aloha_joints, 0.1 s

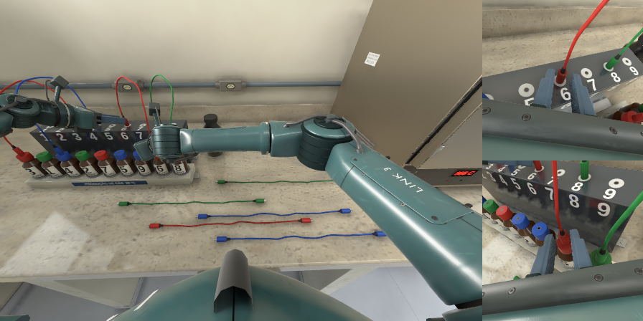R joints 88 -9 -94 77 -144 51 68, 530 252 161, 66 56 -51, 64 -76 0, 23. L joints 106 68 -112 76 -42 33 -47, 637 406 197, 76 -43 -49, -50 -87 0, 23. Torso joints 432. Base. Camera 114 -3 457, 75 -2 -66, -3 -100 0
[1.844, 1.186, -1.950, 1.323, -0.738, 0.569, -0.827, 0.21, 1.543, -0.157, -1.638, 1.346, -2.508, 0.887, 1.185, 0.21, 0.432, 0.000, 0.000, 0.000]

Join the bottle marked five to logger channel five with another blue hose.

[1.920, 1.291, -1.967, 1.408, -0.817, 0.629, -0.780, 0.21, 1.575, -0.115, -1.619, 1.437, -2.477, 0.941, 1.184, 0.21, 0.432, 0.000, 0.000, 0.000]
